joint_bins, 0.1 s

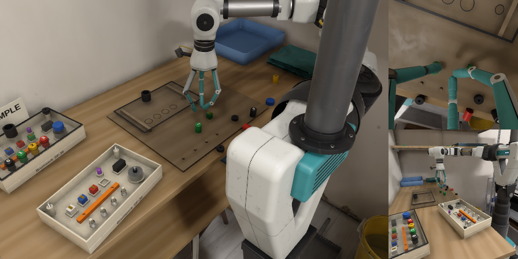R joints 105 65 -102 109 -86 87 -36, 467 -270 83, 0 1 -100, -18 -98 -1, 15, tips 0 -29 200, 6 3 200, -6 3 200. Torso joints 319. Base. Camera -127 376 711, 54 -55 -64, -71 -70 0

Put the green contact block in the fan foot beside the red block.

125 131 128 125 128 127 116 22 128 128 128 128 128 128 128 128 128 128 128 128 128
